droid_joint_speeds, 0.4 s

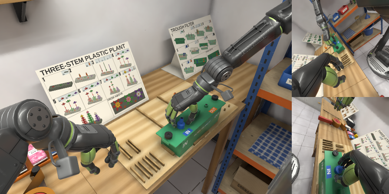R joints 123 45 -146 123 80 -16 19, 404 -139 119, 0 -1 -100, 53 85 -1, 34, tips 15 22 124, 21 71 126, 4 72 125, -13 71 121, -28 73 109. L joints 87 64 -83 114 116 -66 -45, 388 184 201, -1 0 -100, -1 100 0, 20, tips 15 -30 124, 24 -64 126, 6 -65 126, -10 -40 66, -21 -39 60. Torso joints 464. Base. Camera 110 300 614, 59 -54 -60, -67 -74 0

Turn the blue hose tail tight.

[-0.44, 0.26, 0.60, -0.24, 1.14, -0.51, -1.78, 0.64, 0.000, 0.000, 0.000, 0.000, 0.000, 0.000, 0.000, 0.000, 0.000, 0.000, 0.000, 0.000, 0.000, 0.000, 0.000, 0.00, 0.00, 0.00, 0.00, 0.00, 0.00, 0.00, 0.80, 0.000, 0.000, 0.000, 0.000, 0.000, 0.000, 0.000, 0.000, 0.000, 0.000, 0.000, 0.000, 0.000, 0.000, 0.000, 0.000, 0.000, 0.000, 0.000]
